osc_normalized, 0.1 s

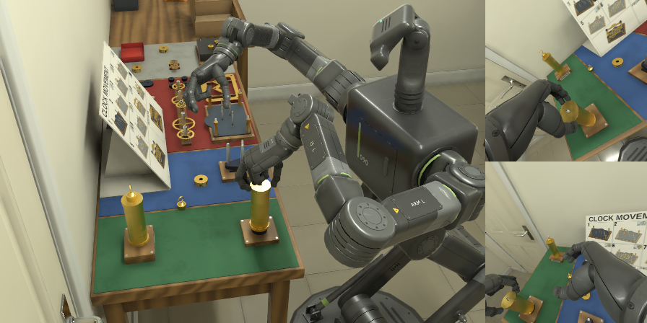R 414 -263 263, 15 75 -64, 98 -19 0, 62, tips 15 8 125, 24 85 126, 7 85 125, -10 40 66, -21 39 59. L 377 -46 164, 0 -1 -100, -95 31 0, 44, tips 16 -15 125, 24 -75 126, 6 -74 125, -10 -43 56, -22 -41 51. Base. Camera 795 825 969, -31 -73 -61, -92 40 0

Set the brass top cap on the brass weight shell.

[0.000, 0.000, 0.000, 0.000, 0.000, 0.000, -0.30, 0.000, 0.000, 0.000, 0.000, 0.000, 0.000, 0.000, 0.000, 0.000, 0.000, 0.000, 0.000, 0.000, 0.000, 0.000, -0.002, 0.002, 0.006, 0.000, 0.000, 0.000, 0.02, 0.000, 0.000, 0.000, 0.000, 0.000, 0.000, 0.000, 0.000, 0.000, 0.000, 0.000, 0.000, 0.000, 0.000, 0.000, 0.000, 0.000, 0.000]
